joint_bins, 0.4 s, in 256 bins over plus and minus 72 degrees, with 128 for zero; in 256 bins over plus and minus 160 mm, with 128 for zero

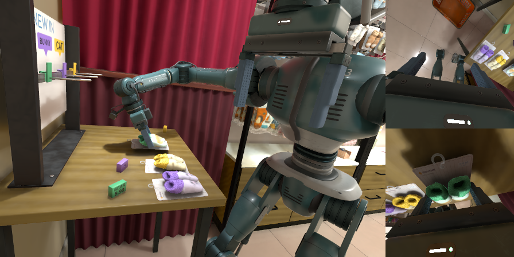R joints 87 75 -102 92 -73 97 40, 345 -416 41, -42 18 -89, -41 -91 0, 86. L joints 116 28 -90 98 114 -98 72, 417 81 274, 0 0 -100, 0 -100 0, 110. Torso joints 334. Base. Camera 688 231 304, -62 -74 -26, -78 61 14

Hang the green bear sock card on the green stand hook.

143 132 132 149 113 121 146 161 128 128 128 128 128 128 128 255 129 128 128 128
